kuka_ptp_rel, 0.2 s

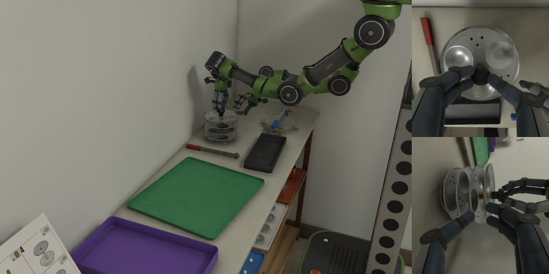R joints -4 15 81 31 -80 -65, 632 -4 115, 37 89 -26, 10 24 97, 16, tips 0 -17 146, 12 16 146, -12 16 147. L joints -5 38 68 40 -101 100, 677 100 158, 1 1 -100, -8 -100 -1, 20, tips 0 20 145, 12 -18 147, -12 -17 146. Torso joints 708. Base. Camera -6 1887 964, 35 -82 -45, -92 -40 2

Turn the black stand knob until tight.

R: PTP_REL {A1 -0.01, A2 -0.07, A3 0.14, A4 -0.01, A5 -0.04, A6 0.03}
R: GRIP(16.3)
L: PTP_REL {A1 -0.19, A2 1.65, A3 -1.62, A4 -0.31, A5 -4.07, A6 -4.95}
L: GRIP(19.0)
